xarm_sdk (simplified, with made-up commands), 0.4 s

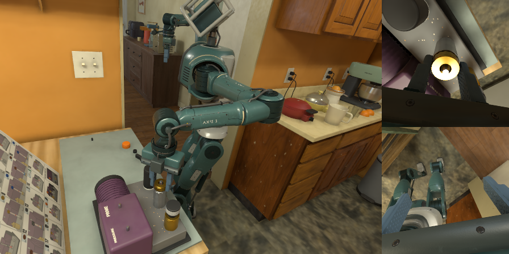R 252 -243 346, 0 0 -100, 0 -100 0, 110. L 180 592 144, 0 0 -100, -94 34 0, 39. Base. Camera 157 1067 604, -8 -88 -47, -99 1 13
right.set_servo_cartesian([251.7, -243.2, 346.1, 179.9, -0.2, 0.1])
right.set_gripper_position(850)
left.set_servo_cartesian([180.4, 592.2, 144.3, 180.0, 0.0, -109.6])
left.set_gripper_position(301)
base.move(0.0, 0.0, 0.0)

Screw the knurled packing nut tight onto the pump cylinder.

right.set_servo_cartesian([251.9, -243.4, 345.7, 179.9, -0.2, 0.1])
left.set_servo_cartesian([180.4, 591.1, 144.3, 180.0, 0.1, -135.5])
left.set_gripper_position(225)
